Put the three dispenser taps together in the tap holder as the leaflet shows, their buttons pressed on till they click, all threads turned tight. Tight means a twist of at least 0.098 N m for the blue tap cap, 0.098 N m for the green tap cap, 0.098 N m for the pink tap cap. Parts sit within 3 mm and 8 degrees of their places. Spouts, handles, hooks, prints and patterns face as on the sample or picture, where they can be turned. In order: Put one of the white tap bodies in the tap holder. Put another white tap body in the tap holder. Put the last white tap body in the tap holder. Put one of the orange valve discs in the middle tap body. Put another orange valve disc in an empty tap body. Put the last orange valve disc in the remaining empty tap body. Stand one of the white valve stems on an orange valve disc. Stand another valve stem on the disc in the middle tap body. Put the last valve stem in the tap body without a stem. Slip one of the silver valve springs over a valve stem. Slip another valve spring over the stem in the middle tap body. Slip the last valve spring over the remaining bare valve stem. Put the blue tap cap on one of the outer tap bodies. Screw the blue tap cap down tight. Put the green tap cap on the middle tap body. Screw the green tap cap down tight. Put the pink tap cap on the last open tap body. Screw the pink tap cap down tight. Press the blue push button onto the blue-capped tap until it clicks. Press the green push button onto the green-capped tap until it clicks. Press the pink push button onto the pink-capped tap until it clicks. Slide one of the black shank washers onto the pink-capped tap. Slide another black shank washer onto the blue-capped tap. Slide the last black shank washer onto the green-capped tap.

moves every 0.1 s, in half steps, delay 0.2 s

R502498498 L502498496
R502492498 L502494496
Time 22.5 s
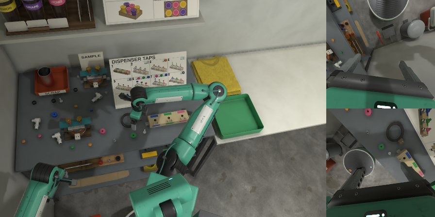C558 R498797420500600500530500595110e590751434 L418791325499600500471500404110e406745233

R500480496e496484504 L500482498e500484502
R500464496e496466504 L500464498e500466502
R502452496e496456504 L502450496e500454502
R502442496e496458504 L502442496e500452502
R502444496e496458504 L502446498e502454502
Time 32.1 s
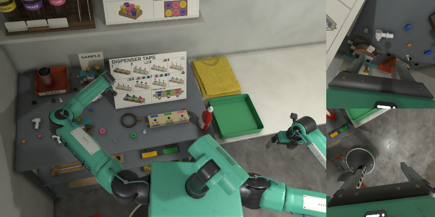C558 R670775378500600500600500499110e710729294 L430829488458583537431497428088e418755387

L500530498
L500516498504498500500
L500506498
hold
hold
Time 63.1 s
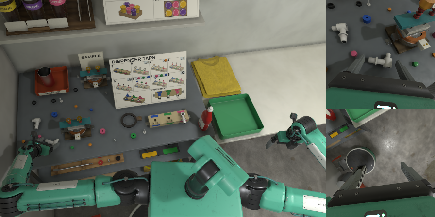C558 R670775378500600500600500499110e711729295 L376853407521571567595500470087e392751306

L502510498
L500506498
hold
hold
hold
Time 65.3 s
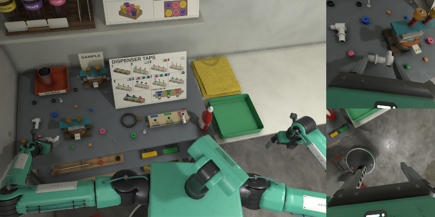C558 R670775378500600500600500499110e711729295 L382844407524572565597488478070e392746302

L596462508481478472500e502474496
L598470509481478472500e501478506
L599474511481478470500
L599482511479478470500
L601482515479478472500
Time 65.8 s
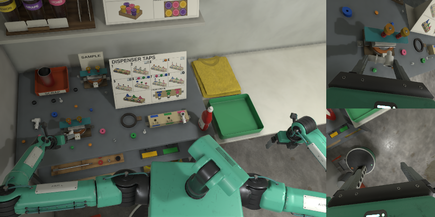C558 R670775378500600500600500499110e711728295 L407835410531575558592461501070e393739303

L603486515479478474500
L601488515479478474500
L601492515479478474500
L603494517479478474500
L603494519479478476500
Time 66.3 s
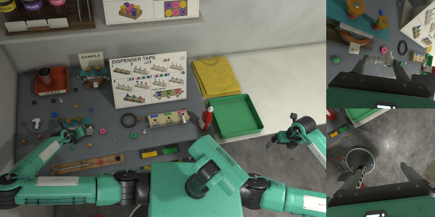C558 R670775378500600500600500499110e711728295 L433832414539577550578443527070e392738312

L603496519477478475500
L600498521477476475500
L600498521477476475500
L602498521474478477500
L602500523474478479500
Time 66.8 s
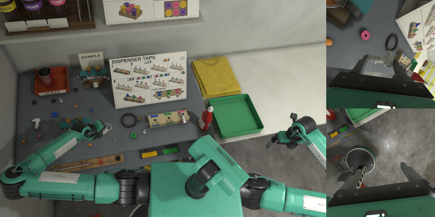C558 R670775378500600500600500499110e711728295 L460831420546578543556437553070e391753323

L602500525474478479500e517582568
L602502523474478479500
L602500525474478479500
L602502525474476479500
L602502527474476481500
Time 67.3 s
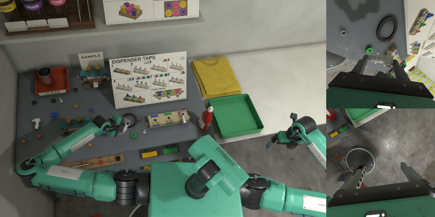C558 R670775378500600500600500499110e711729295 L487832427553577535532444576070e396774340

L602502527472478481500
L602502527472480481500
L599502529472478483500e562556577
L599500531472478483500
L601498531472478483500
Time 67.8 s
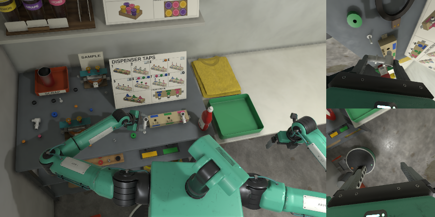C558 R670775378500600500600500499110e710729295 L513833435560575527506462592070e410793360

L601498533471480485500
L599496535471480485500
L587494534473482487500
L571496530477484489500
L550502522483488492500
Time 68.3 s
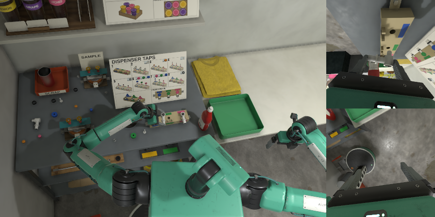C558 R670775378500600500600500499110e710728295 L540833445566573519485488598070e430804378

L533510514489490493500
L515514508492494495500
L502512502496496498500e506502503
L498506500498498498500
hold
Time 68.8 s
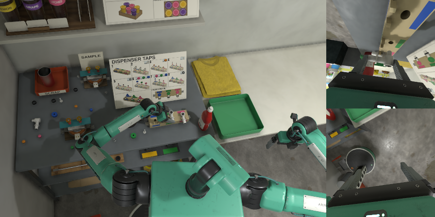C558 R670775378500600500600500499110e710728295 L548836449568571517477500597070e438807382

hold
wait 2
L496498496
L494498495
hold
hold
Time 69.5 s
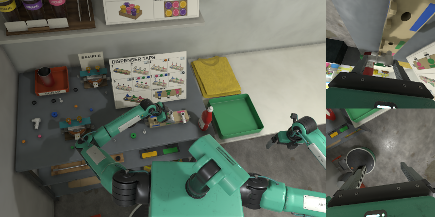C558 R670775378500600500600500499110e710728295 L548836449569571517476500597070e437807382

hold
L496502498
L496506500
L496508500500500502500
L496508500
L496508498
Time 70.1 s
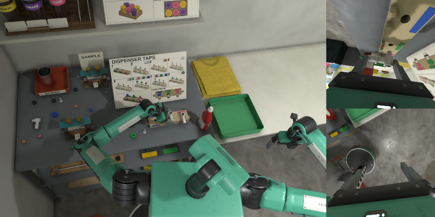C558 R670775378500600500600500499110e710728295 L547837449569571517476500597070e437808381

L496510498
L496510498500498500500
L496510498
L498510498
L498508500
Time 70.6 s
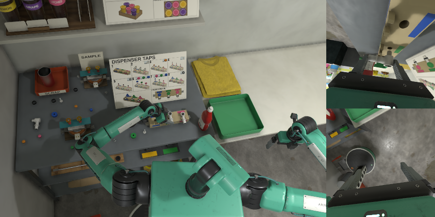C558 R670775378500600500600500499110e710728295 L547840449568571517476500597070e437809381

L498508498
L498510498
L498510498
L498508498
L498508498
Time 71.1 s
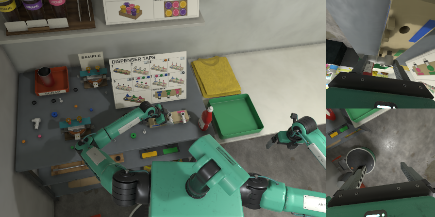C558 R670775378500600500600500499110e710728295 L547843449568572517476500597070e438810380

L498508498
L498508500
L498506500
L498504498
hold
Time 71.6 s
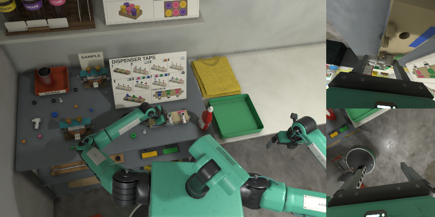C558 R670775378500600500600500499110e710728295 L547846449568572517476500597070e438811379

hold
hold
L498498498500500500510
hold
hold
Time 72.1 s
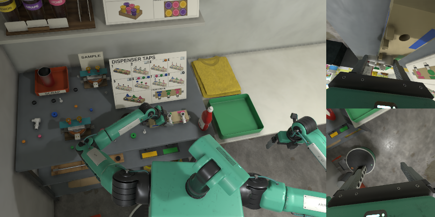C558 R670775378500600500600500499110e710728295 L547846449568572517476500597080e438811379

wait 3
L498486498
L496472500
L486456502500500504500
L469450505499502510507
L434454513498502520500
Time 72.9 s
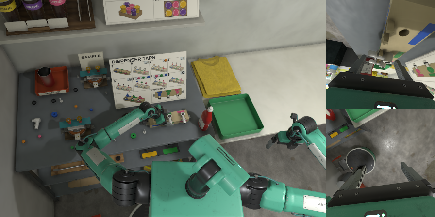C558 R670775378500600500600500499110e710728295 L546841449567572517476500597080e437809380

L401464521497502528500
L385470524497502532500
L381476521497502532500
L381480519497502532500
L381480517495502530500e466446500
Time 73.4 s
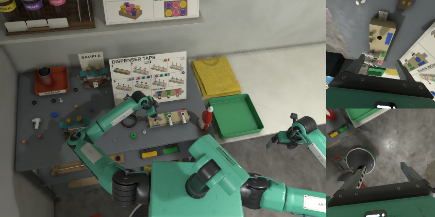C558 R670775378500600500600500499110e710728295 L522832454549586514478497597087e428795383

L380480515495502530500
L378482515495502530500
L380484511495502530500
L378484509497502528500
L379484507497502528500
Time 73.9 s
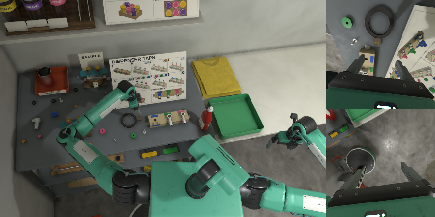C558 R670775378500600500600500499110e710728294 L490827458524597509480496598087e420783381

L379486505495502528500
L379484503495502526500
L377488499497502526500
L378488497497502526500
L378490493495502526500
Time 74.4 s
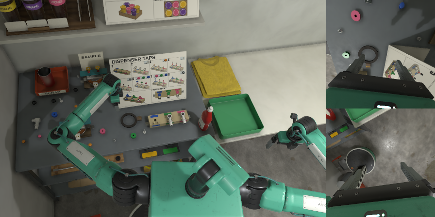C558 R670775378500600500600500499110e710728294 L459824460501600505483495598087e413775376

L378492491495502524500
L379494489496502522500
L379496487496500522500
L381498483498500522500
L382502479498502522500e479478472
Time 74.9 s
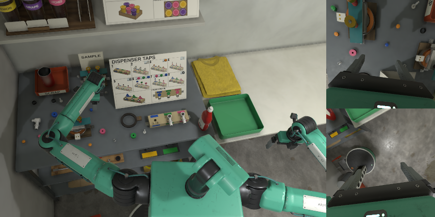C558 R670775378500600500600500499110e710728295 L427822458480598500485497599087e407770369

L382504477496502522500e481484470
L382506475496502520500e483488470
L384512473496500518500
L385514469498500518500
L389518468498502518500
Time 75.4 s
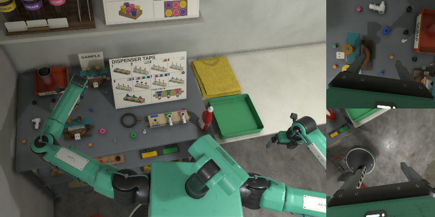C558 R670775378500600500600500499110e710728295 L396824452463593497487498599087e402767361

L389522464496502518500
L391528462496500518500
L395536462498500516500
L400540461498502514500
L414542462498502514500
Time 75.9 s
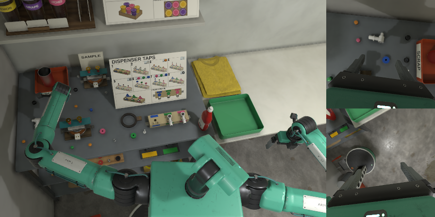C558 R670775378500600500600500499110e710728295 L367831443450586495488499599087e399767354

L433540469499500512500
L454536479499500508500
L469530487499500506500
L485522492
L495514493500500502500
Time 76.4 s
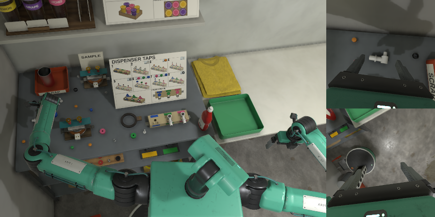C558 R670775378500600500600500499110e710728295 L350842436442581494489500599087e398769352

L500506496
hold
hold
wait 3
L504498500
hold
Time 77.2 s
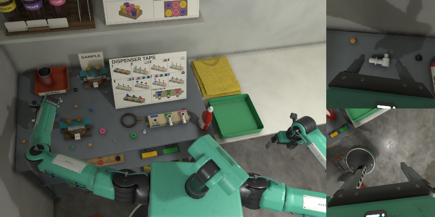C558 R670775378500600500600500499110e710728295 L349844435442581493489500599087e399770352

hold
hold
L500506496
L498516496
L500528496
L500534496
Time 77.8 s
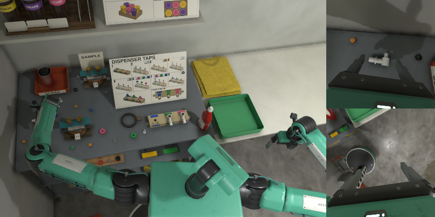C558 R670775378500600500600500499110e710728295 L350845435442581494489500599087e399771353

L500532498
L500526498
L500518498
L500514498
L502508498
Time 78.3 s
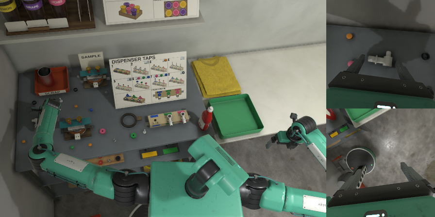C558 R670775378500600500600500499110e710728295 L349853435442581493489500599087e400774354

L502504498
hold
L500498498500498500475
hold
L500498498500500500500
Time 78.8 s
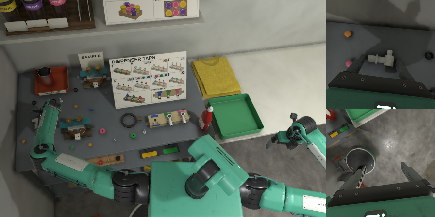C558 R670775378500600500600500499110e710728295 L349855435442581493489500599087e401775355

hold
hold
hold
L500484498
L504470500
L517452514500500496500e496476502
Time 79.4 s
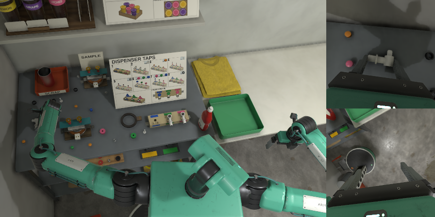C558 R670775378500600500600500499110e710728295 L349855435442581493488500599070e401775355

L535442530503500490500
L561442545504498486500
L585454554504498482500
L599466551504500482500
L606472546504500480500
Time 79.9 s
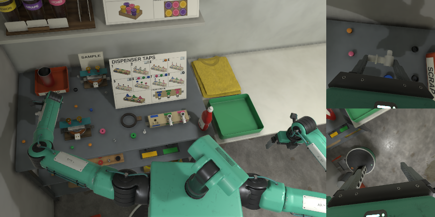C558 R670775378500600500600500499110e710729295 L361842444449586495488499599070e401770358

L613478536504498480500
L613478533504498478500
L618482525505500476500
L618484521505500476500
L619486515505498476500
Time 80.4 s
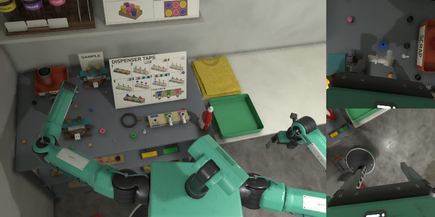C558 R670775378500600500600500499110e710729295 L390836454466594498487497599070e403771363

L620488511505498474500
L620488507505498474500
L622488503505498472500e509504513
L623490499505498472500
L621490497505500470500
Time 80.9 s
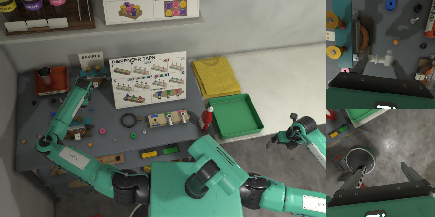C558 R670775378500600500600500499110e710729295 L422834458488599502484496599070e406773366

L621492495505500470500
L622492491505498468500
L624492489505498468500
L622492485505498468500
L620492485506498466500
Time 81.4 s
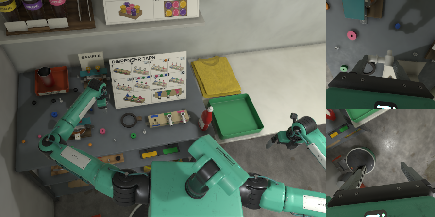C558 R670775378500600500600500499110e710728295 L454832457514599507482495598070e408777368

L621494481506498464500
L621496479506498464500
L619496477506498464500
L619496477506498464500e514530502
L619498475506498462500e516534502
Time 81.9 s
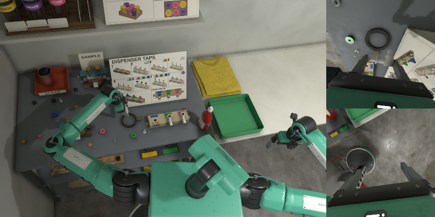C558 R670775378500600500600500499110e710728295 L486831453543589513479496598070e410784368

L618500473506498462500
L614504470504500462500
L602506473504500464500
L583510477505498470500
L562514481505498476500
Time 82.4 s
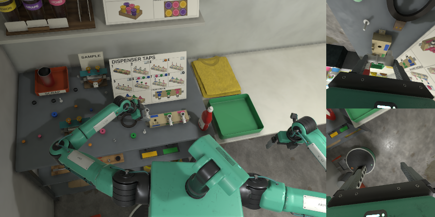C558 R670775378500600500600500499110e710729295 L516832446569570517477499597070e416795368

L544516485502500482500
L521516492501500488500
L508510497
L500506498500500498500
hold
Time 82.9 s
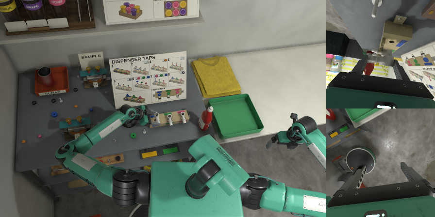C558 R670775378500600500600500499110e710729295 L527836443578559519476500597070e419802366

L498498498
hold
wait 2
L496498498
hold
L496500496
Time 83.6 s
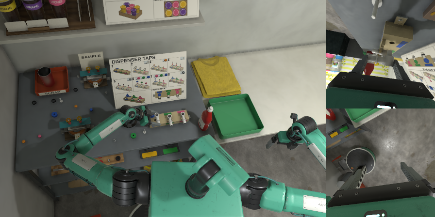C558 R670775378500600500600500499110e710729295 L527836443578559519476500597070e419802366

hold
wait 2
L498500500
L498504500
L496508500
L496510498
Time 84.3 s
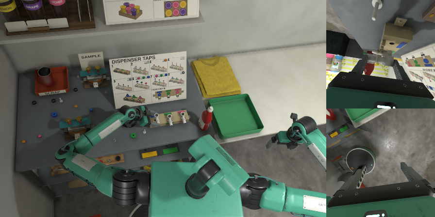C558 R670775378500600500600500499110e710729295 L526837443578559519476500597070e419802366

L496510498502500500500
L496508500
L496508500
L498510500
L498510498
